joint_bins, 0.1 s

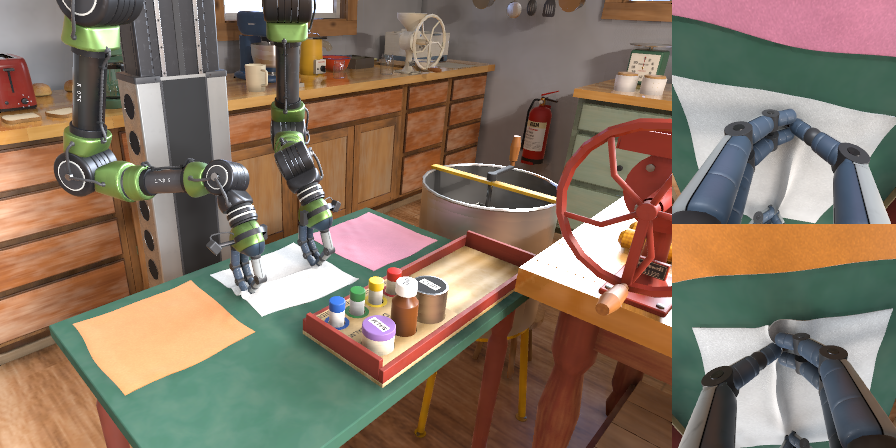R joints -32 -22 122 -22 -67 -145, 347 -100 15, -2 -1 -100, -100 1 2, 0, tips 0 -11 142, 12 -1 144, -12 0 143. L joints -35 -21 121 -25 -70 -139, 344 87 16, -2 0 -100, 100 6 -2, 0, tips 0 15 143, 12 4 143, -12 5 144. Torso joints 601. Base. Camera 1152 -595 582, -67 62 -41, 67 74 2

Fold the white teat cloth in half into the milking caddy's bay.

128 128 128 128 128 128 0 128 128 128 128 128 128 128 128 128 128 128 128 128 128 128 0 128 126 128 128 128 128 128 128 128 128 128 128 128
